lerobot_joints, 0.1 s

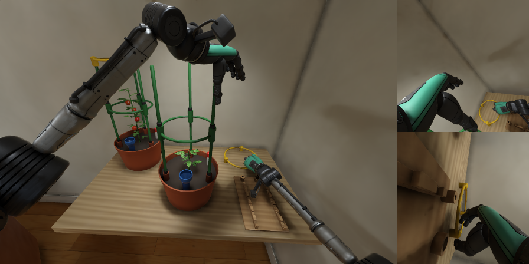R joints 43 28 -27 61 3 -22 -24, 737 -359 40, 56 -58 -58, 77 63 12, 38, tips 15 20 124, 24 73 125, 6 73 125, -10 40 66, -21 39 59. L joints 95 12 -48 88 61 -68 17, 569 -122 492, 30 -37 -88, -56 68 -47, 95, tips 15 9 124, 21 -101 126, 4 -102 125, -13 -103 122, -28 -101 104. Torso joints 201. Base. Head -4 19. Camera 174 -7 574, 87 -7 -49, -7 -100 1
{"right_j1.pos": 43.2, "right_j2.pos": 27.5, "right_j3.pos": -27.1, "right_j4.pos": 61.2, "right_j5.pos": 2.8, "right_j6.pos": -22.2, "right_j7.pos": -24.0, "right_grip.pos": 39, "right_thumb_x.pos": 15.0, "right_thumb_y.pos": 20.3, "right_thumb_z.pos": 124.1, "right_index_x.pos": 24.2, "right_index_y.pos": 73.1, "right_index_z.pos": 125.2, "right_middle_x.pos": 6.4, "right_middle_y.pos": 73.4, "right_middle_z.pos": 125.1, "right_ring_x.pos": -9.7, "right_ring_y.pos": 40.0, "right_ring_z.pos": 65.7, "right_little_x.pos": -21.3, "right_little_y.pos": 38.7, "right_little_z.pos": 59.0, "left_j1.pos": 94.8, "left_j2.pos": 11.9, "left_j3.pos": -48.2, "left_j4.pos": 87.8, "left_j5.pos": 61.4, "left_j6.pos": -67.5, "left_j7.pos": 16.7, "left_grip.pos": 99, "left_thumb_x.pos": 14.9, "left_thumb_y.pos": 8.9, "left_thumb_z.pos": 124.0, "left_index_x.pos": 21.2, "left_index_y.pos": -100.5, "left_index_z.pos": 125.9, "left_middle_x.pos": 4.0, "left_middle_y.pos": -102.2, "left_middle_z.pos": 125.5, "left_ring_x.pos": -12.5, "left_ring_y.pos": -102.9, "left_ring_z.pos": 122.0, "left_little_x.pos": -27.8, "left_little_y.pos": -101.4, "left_little_z.pos": 103.9, "t1.pos": 200.7, "forward.pos": 0.0, "left.pos": 0.0, "turn_left.pos": 0.0, "pan.pos": -4.1, "tilt.pos": 18.9}

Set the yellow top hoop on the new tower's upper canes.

{"right_j1.pos": 46.6, "right_j2.pos": 26.6, "right_j3.pos": -28.9, "right_j4.pos": 54.0, "right_j5.pos": 4.6, "right_j6.pos": -18.1, "right_j7.pos": -25.2, "right_grip.pos": 39, "right_thumb_x.pos": 15.1, "right_thumb_y.pos": 20.3, "right_thumb_z.pos": 124.1, "right_index_x.pos": 24.1, "right_index_y.pos": 73.1, "right_index_z.pos": 125.2, "right_middle_x.pos": 6.4, "right_middle_y.pos": 73.4, "right_middle_z.pos": 125.1, "right_ring_x.pos": -9.7, "right_ring_y.pos": 40.2, "right_ring_z.pos": 65.9, "right_little_x.pos": -21.2, "right_little_y.pos": 38.6, "right_little_z.pos": 59.0, "left_j1.pos": 94.8, "left_j2.pos": 11.8, "left_j3.pos": -48.2, "left_j4.pos": 87.8, "left_j5.pos": 61.4, "left_j6.pos": -67.5, "left_j7.pos": 16.6, "left_grip.pos": 99, "left_thumb_x.pos": 14.9, "left_thumb_y.pos": 8.9, "left_thumb_z.pos": 124.3, "left_index_x.pos": 21.2, "left_index_y.pos": -102.6, "left_index_z.pos": 125.8, "left_middle_x.pos": 4.0, "left_middle_y.pos": -102.3, "left_middle_z.pos": 125.4, "left_ring_x.pos": -12.5, "left_ring_y.pos": -103.0, "left_ring_z.pos": 122.0, "left_little_x.pos": -27.8, "left_little_y.pos": -101.6, "left_little_z.pos": 104.1, "t1.pos": 200.7, "forward.pos": -0.1, "left.pos": 0.0, "turn_left.pos": 0.0, "pan.pos": -4.1, "tilt.pos": 19.0}
